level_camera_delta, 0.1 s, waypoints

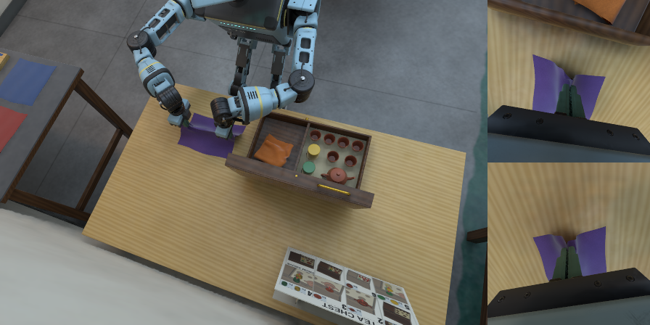R -388 1159 635, 0 100 -1, 33 0 94, 2. L -193 1159 569, -1 100 1, -34 0 -94, 2. Base. Camera 1222, -11 93 35, 99 11 0

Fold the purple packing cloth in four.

R500470500501501500499 L500470500499500500499 B500500500
